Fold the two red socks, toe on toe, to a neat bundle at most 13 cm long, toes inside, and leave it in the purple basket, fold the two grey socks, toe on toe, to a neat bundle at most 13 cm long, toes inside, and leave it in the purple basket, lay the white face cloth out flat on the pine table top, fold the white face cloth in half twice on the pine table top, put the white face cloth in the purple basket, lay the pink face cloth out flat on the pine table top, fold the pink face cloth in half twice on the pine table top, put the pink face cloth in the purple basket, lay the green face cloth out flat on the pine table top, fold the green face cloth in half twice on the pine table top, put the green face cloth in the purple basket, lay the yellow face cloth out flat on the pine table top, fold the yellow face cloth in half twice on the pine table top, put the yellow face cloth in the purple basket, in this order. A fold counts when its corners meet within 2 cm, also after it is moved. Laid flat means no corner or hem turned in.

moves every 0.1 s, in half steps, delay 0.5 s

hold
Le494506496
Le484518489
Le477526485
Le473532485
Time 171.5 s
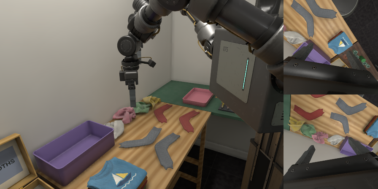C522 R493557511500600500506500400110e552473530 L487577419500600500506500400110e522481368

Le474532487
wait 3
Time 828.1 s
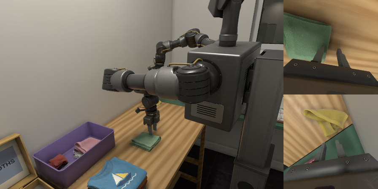C522 R527623603492599511441486579031e586533572 L509660486505600507555491583040e465563445

L500492496
L500486490
L501482486502500498500e488484490
L499484480e485482485
L496488458504500498500
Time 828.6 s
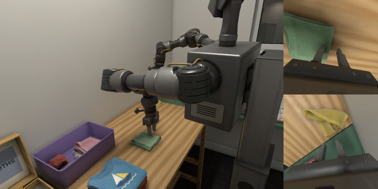C522 R527623603492599511441486579031e586533572 L509660485505600507555491583040e464563444

R500498500 L490494434504500498500
L489500422504500496500
L489504424
L494510446502500498500
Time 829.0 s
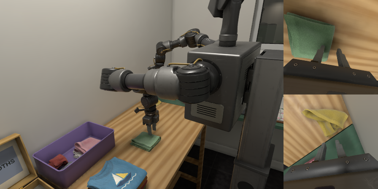C522 R527623603492599511441486579031e586533572 L509658483506600508555491583040e463562443

L499516472
L502522490
L500524494
L500522494
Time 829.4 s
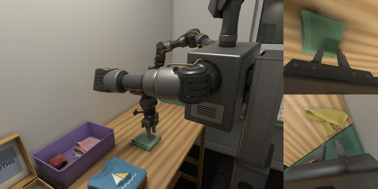C522 R527623603492599511441486579031e586533572 L507657473507599510555487583040e457561435

L500518492
L498512494
L498506494
L496504494
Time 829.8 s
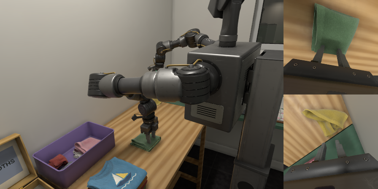C522 R527623603492599511441486579031e586533572 L506659465508599511555486582040e454564429

L494504492
L494504492
L496504492
L496504494
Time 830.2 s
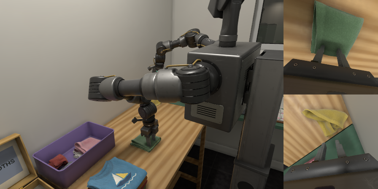C522 R527623603492599511441486579031e586533572 L506663464508599511555486582040e454567428

L496504494
hold
hold
hold
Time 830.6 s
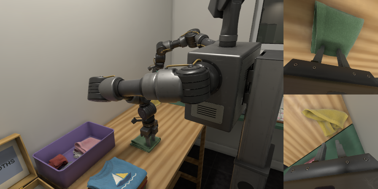C522 R527623603492599511441486579031e586533572 L506663463508599511555486582040e453567426

L498494498
L496484498
L496476500
L490474500500500500505
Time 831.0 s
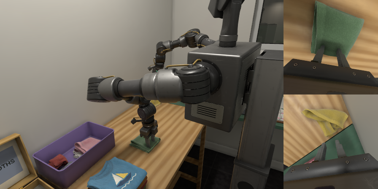C522 R527623603492599511441486579031e586533572 L505663462508599511555486582040e453567426

L470478491502500498500
L449486482504500498510e472478441
L437492478504500496500
L439494478504500496500
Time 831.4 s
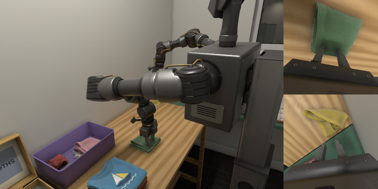C522 R527623603492599511441486579031e586533572 L505661462508599511555486582040e453566425

L461496485
hold
hold
hold
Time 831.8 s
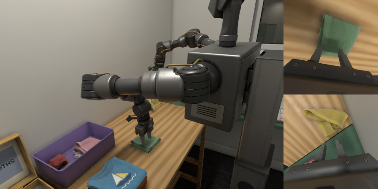C522 R527623603492599511441486579031e586533572 L498657460509599513555485582050e449562420

L500500500
L500502498496500504497
L504506494490500508500
L508510494484500511500
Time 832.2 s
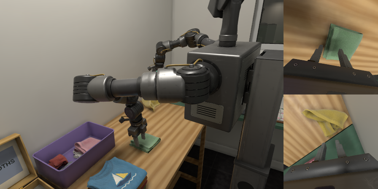C522 R527623603492599511441486579031e586533572 L491656458510598514555483582050e446560410

L510512494482500513500
L506516494484500511497
L504520496
L500524496498500502497
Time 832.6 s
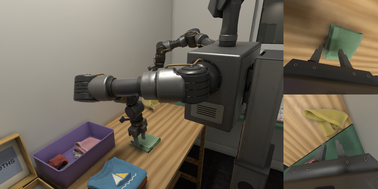C522 R527623603492599511441486579031e586533572 L492657458509599513555485582050e446560411

L500522498500500500500
L500518498500500500497
hold
hold
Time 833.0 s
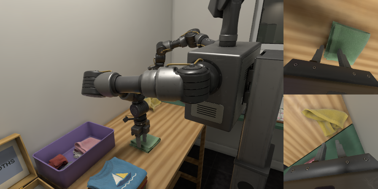C522 R527623603492599511441486579031e586533572 L493659457501600502556498583044e450560422

hold
hold
L502500502500500498497
L504500504
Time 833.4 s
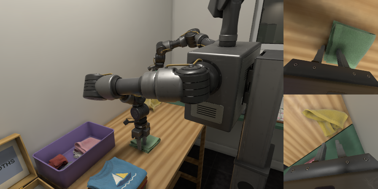C522 R527623603492599511441486579031e586533572 L493663456501600501555498583038e451563423

L504502506502500498497
L504502506
L504500506502500500497
L504500506
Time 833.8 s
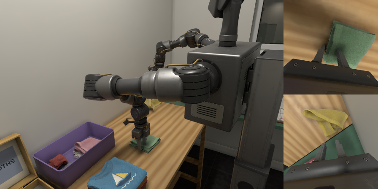C522 R527623603492599511441486579031e586533572 L493663456501600501555498583035e451563423

L504502504502500500497
L504502504502500498500
L504500504502500498497
L504500504502500498500
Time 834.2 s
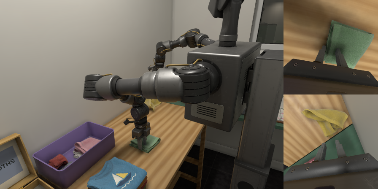C522 R527623603492599511441486579031e586533572 L494663457502600502555497583029e451563423

L504502504502500498497
L502502504502500498500
L502500502502500498497
hold
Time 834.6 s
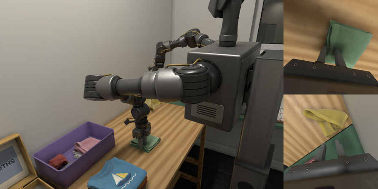C522 R527623603492599511441486579031e586533572 L495663458503600504555495583023e451564423

L500502500500500500497
hold
L500502500500500500497
hold
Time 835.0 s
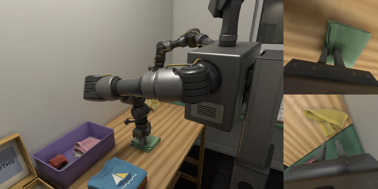C522 R527623603492599511441486579031e586533572 L495663459504600505555494583017e451564422

L500500502500500500497
hold
L502502500500500500497
L502502500
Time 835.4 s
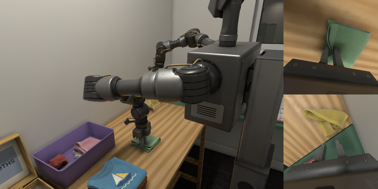C522 R527623603492599511441486579031e586533572 L495663459504600505555494583013e451564422

hold
hold
L500502500500500500497
hold
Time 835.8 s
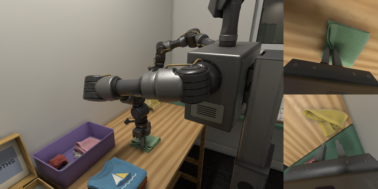C522 R527623603492599511441486579031e586533572 L495663459504600505555494583007e451564422

hold
L500504498
L500502498502500498500
L500498498508500494506
L500492498516500489500
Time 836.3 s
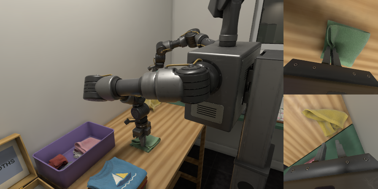C522 R527623603492599511441486579031e586533572 L495663459504600505555493583005e451564422

L500488498520500487500
L498486496521500485500e475502423
L496490496520500487500
L496494494518500487500
L496498492518500489500
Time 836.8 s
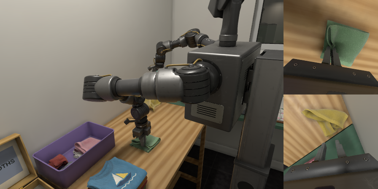C522 R527623603492599511441486579031e586533572 L495663460505600507555491583005e450564420

L494500490518500489500
L494500490518500489500
L494500492516500489500
L496500496510500492500
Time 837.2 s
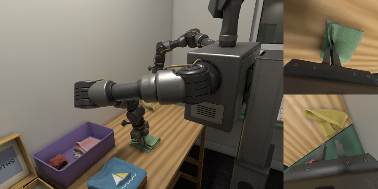C522 R527623603492599511441486579031e586533572 L495661459514597520554475581005e445565406

hold
hold
hold
hold
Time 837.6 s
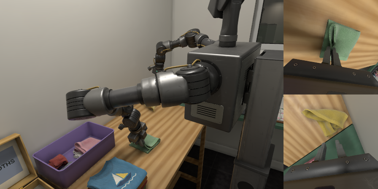C522 R527623603492599511441486579031e586533572 L494660457522592532551462577005e444569391

L500498498502500498510
L498498496504500498519
L498500494504500498500
L496500494504500498511
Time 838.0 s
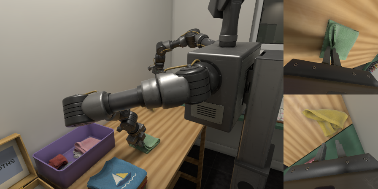C522 R527623603492599511441486579031e586533572 L493660457525590536550456575005e444570386

L494500492
L491498486498500500500
L491498482496500502500
L489496482496500504503
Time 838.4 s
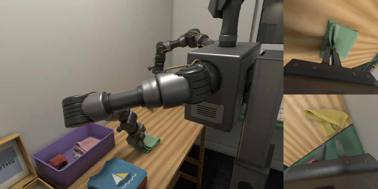C522 R527623603492599511441486579031e586533572 L493660456525589537550455574014e444570385

L487496482496500504500
L487494484494500504503
L493492484492500504500
L497488486488500508503
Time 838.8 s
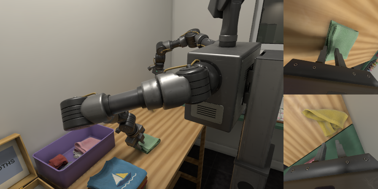C522 R527623603492599511441486579031e586533572 L492660455526589538549454574025e444570381

L499484486486500509500
L500480490484500511503
L508478498484500511500
L518478507482502511503e505462594
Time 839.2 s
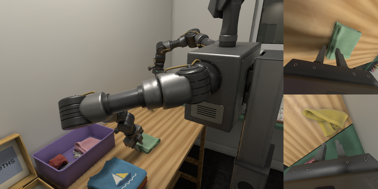C522 R527623603492599511441486579031e586533572 L490659451524591535550458575031e443568379

L524480513480502513500
L523482515482500513500
L516488511488500508500
hold
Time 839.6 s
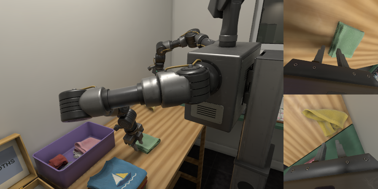C522 R527623603492599511441486579031e586533572 L489656449519594527552467579037e442564385

L500500498498500500500
hold
L500500500
hold
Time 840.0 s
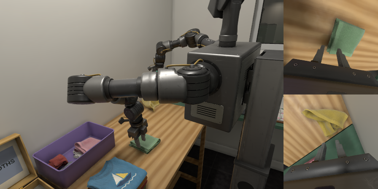C522 R527623603492599511441486579031e586533572 L493652450510598515555482582040e444557404

hold
L494514510502504500505
L487530520502506500510
L483544525502508498500
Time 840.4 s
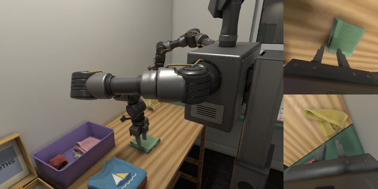C522 R527623603492599511441486579031e586533572 L494652451509599512555484582040e445556408

L483546527502508498500
L489542518
L496534508
L500526500
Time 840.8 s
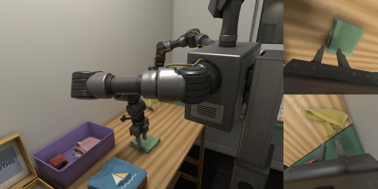C522 R527623603492599511441486579031e586533572 L493652452509599513556484582040e445556408

L500520498
L500512500
hold
hold
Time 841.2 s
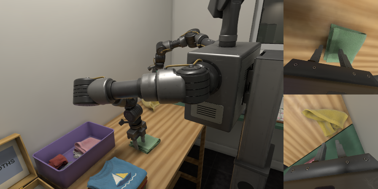C522 R527623603492599511441486579031e586533572 L490661456511599513559483579050e446563408

L502502500502500498495
L502502502504500498500
L504502504504500496500
L504504504504500496496
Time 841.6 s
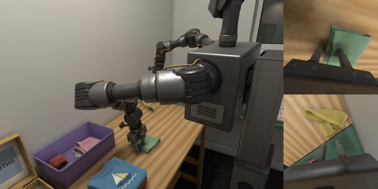C522 R527623603492599511441486579031e586533572 L490665457511598513559483579050e446566408

L504502504504500496500
L504502504504500496496
L506502506504500496500
L504502506504500498496
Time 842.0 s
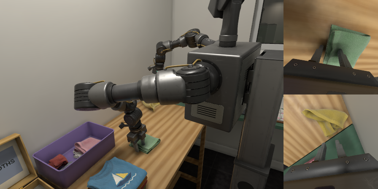C522 R527623603492599511441486579031e586533572 L491665457512598515559481578045e446567407

L504502504
L504502504502500500496
L506500506
L506500506500500500496
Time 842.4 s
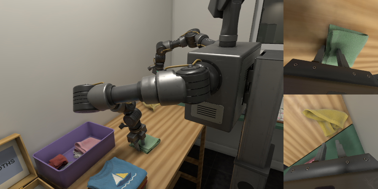C522 R527623603492599511441486579031e586533572 L491665458515597518559477577037e445568404

L506500506
L504500504498500500496
hold
L500502500500500500496
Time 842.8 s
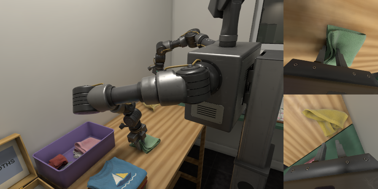C522 R527623603492599511441486579031e586533572 L492665459516597521559474577030e445568403

L500502500500500500500
L500502498500500500496
hold
L500504498498500500496
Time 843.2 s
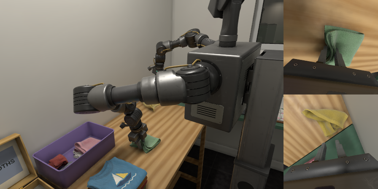C522 R527623603492599511441486579031e586533572 L493664460516597521559474577023e446568405

hold
L500502498498500500496
hold
L500504498500500500496
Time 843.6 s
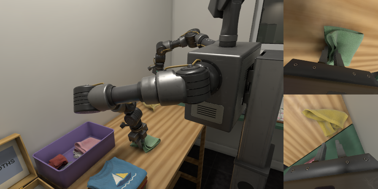C522 R527623603492599511441486579031e586533572 L493664460516596521559474577018e446568405

L498504498500500502505
hold
hold
L500504498498500500500
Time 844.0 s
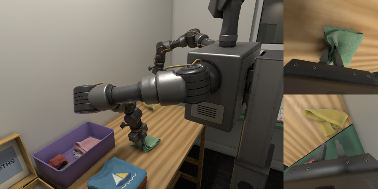C522 R527623603492599511441486579031e586533572 L493664460516596520558474577016e446568405

hold
hold
L500492500496500502500
L502478502494500504500e503474528
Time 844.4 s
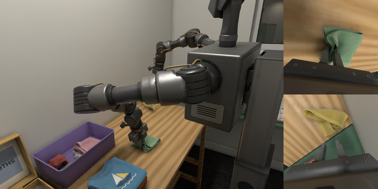C522 R527623603492599511441486579031e586533572 L493664460516596521559474577015e446568405

L506464506494498506505e503458538
L508456510494498506500e506456542
L509450514492498506500
L511450518490500506500
L513450520490500508505
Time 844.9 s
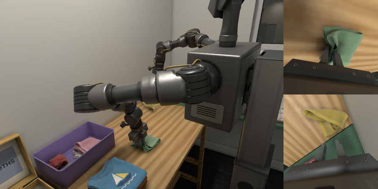C522 R527623603492599511441486579031e586533572 L493663460516597520558475577014e446568405

L513450520490498508500
L511448518490498508500
L509446516490498508500
L502442510492498506500
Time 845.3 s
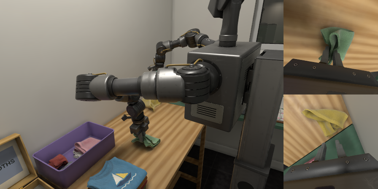C522 R527623603492599511441486579031e586533572 L495655463512598515558481579013e447560413

L492440508492498506500
L486436507492496504500
L484436507492496506500
L486442505492496506500e514442509
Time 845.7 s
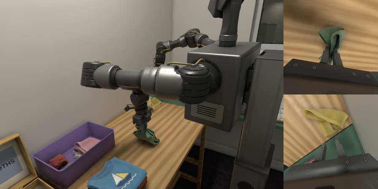C522 R527623603492599511441486579031e586533572 L497644467507599509558489580013e450550424

L488454504492498506500e514452509
L494474502e510472506
hold
L498498500
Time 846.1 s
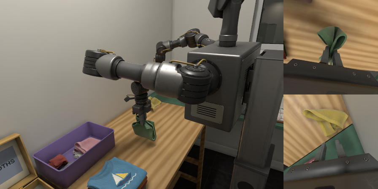C522 R527623603492599511441486579031e586533572 L496632468503600504557495582013e453540428

hold
L500500500
hold
hold
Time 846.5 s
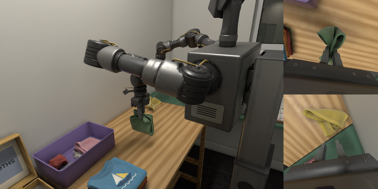C522 R527623603492599511441486579031e586533572 L494625469500600500556500583013e455531429

hold
hold
hold
hold
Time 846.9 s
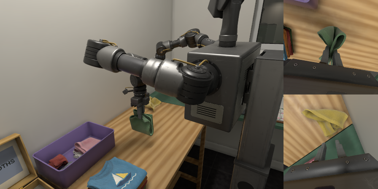C522 R527623603492599511441486579031e586533572 L494625469500600500556500583013e455530429

hold
hold
hold
hold
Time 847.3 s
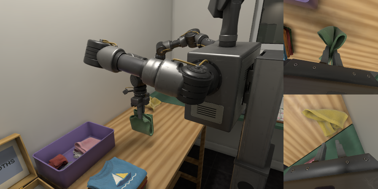C522 R527623603492599511441486579031e586533572 L494625469500600500556500583013e455530429

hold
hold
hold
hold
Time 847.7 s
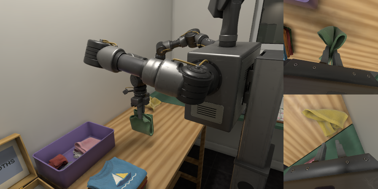C522 R527623603492599511441486579031e586533572 L494625469500600500556500583013e455531429

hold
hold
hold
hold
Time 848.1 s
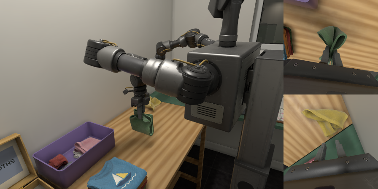C522 R527623603492599511441486579031e586533572 L494625469500600500556500583013e455531429

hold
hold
L482482499
L464464499500498502500
